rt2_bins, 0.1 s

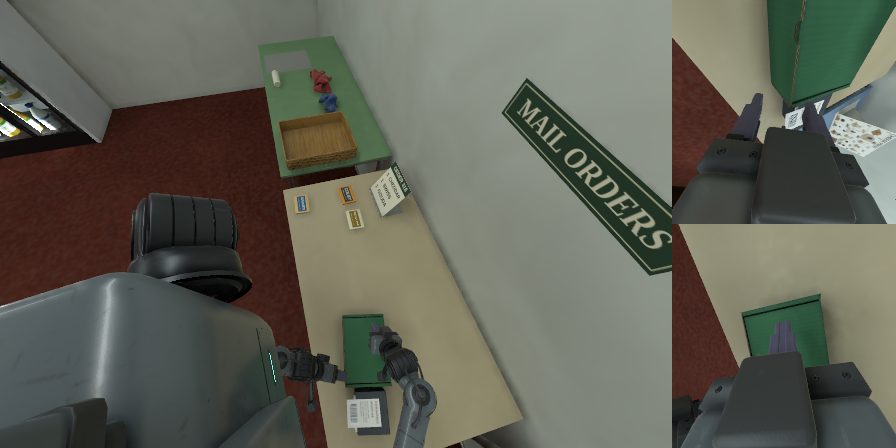R 328 53 163, -1 52 -85, 92 -32 -21, 0. L 144 -34 127, 39 -35 -85, 76 -39 51, 58. Base. Head 70 62. Camera 182 60 1064, 16 44 -89, 94 -35 0

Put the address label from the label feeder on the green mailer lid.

0 128 128 128 128 128 128 255 125 110 130 110 125 124 97 128 128 128 128 128
